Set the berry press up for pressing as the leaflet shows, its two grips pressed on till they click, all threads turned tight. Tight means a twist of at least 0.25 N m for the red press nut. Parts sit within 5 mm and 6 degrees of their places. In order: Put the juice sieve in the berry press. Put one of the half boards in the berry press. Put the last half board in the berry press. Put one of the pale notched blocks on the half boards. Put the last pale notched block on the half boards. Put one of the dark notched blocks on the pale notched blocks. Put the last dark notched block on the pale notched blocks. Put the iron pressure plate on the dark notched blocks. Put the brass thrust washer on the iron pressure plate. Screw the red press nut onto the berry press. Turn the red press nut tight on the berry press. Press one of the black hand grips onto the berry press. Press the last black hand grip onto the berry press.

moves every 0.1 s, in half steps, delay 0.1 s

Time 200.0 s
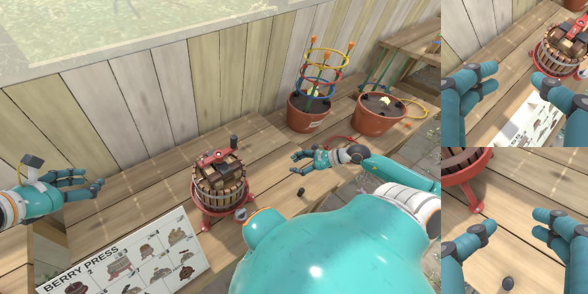C548 R579682379431565531540499592040t500471646i512528647m488528646e670642302 L422602317522564574596500470037t500528645i512474646m488474646e427575202

R564574459500520500500
R563572461498520499500
R555562465497516501500
R542548473500512500500
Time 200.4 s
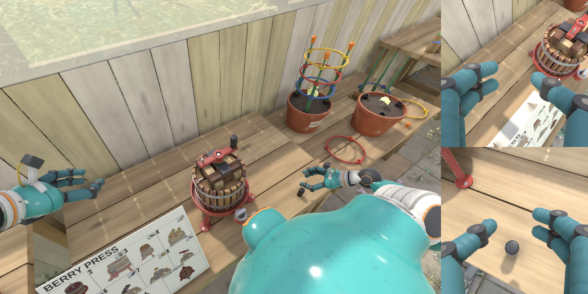C548 R593698371435565541553500585040t500471646i512528647m488528646e668643283 L422602317522564574596500471037t500528645i512474646m488474646e427575202

R526530484500508500500
R510512492
hold
R500500500
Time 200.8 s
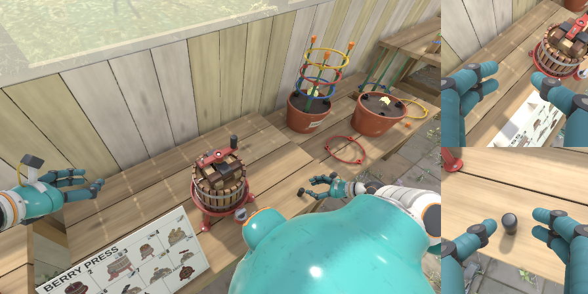C548 R597703368437564544557500582040t500471646i512528647m488528646e667643279 L422602317522564574596500471037t500528645i512474646m488474646e427575202

hold
R497508501
R488522499
R484532499
R484534499
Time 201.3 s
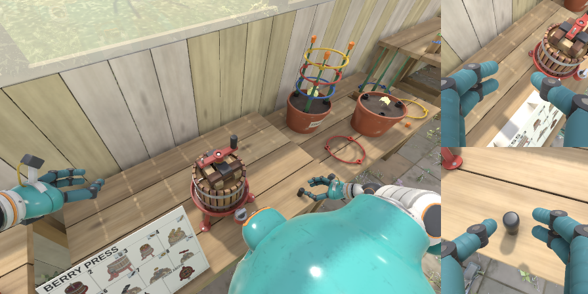C548 R596707368437564544557500582040t500471646i512528647m488528646e665646279 L422602317522564574596500471037t500528645i512474646m488474646e427575202

R484534502
R488532504
R488530507t500503499i500498499m500499500
R488528507t500511497i500492498m500493498
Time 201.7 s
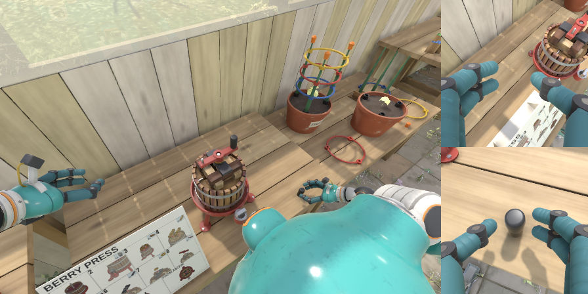C548 R593714369437564544557500582040t500471645i512528647m488528646e663651281 L422602317522564574596500471037t500528645i512474646m488474646e427575202

R491520506t500503500i500497500m500498500
R496510502t500511497i500491498m500491498
Rt500496501i500502501m500501501
hold
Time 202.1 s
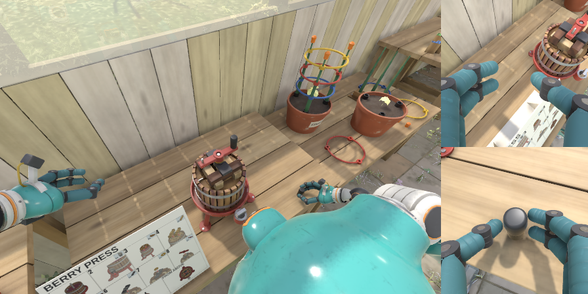C548 R591717369437564544557500582024t500480644i512521645m488522645e662653282 L422602317522564574596500471037t500528645i512474646m488474646e427575202

Rt500501502i500498501m500498501
Rt500503501
hold
Rt500505500i500495500m500496500
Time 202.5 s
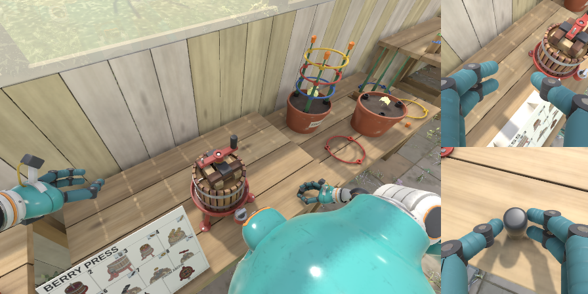C548 R591717369437564544557500582024t500479645i512520646m488521646e662653282 L422602317522564574596500471037t500528645i512474646m488474646e427575202

Rt500505500i500495500m500496500
Rt500501500i500500501m500496500
Rt500501500i500499500m500501500
Rt500510496i500492497m500494498
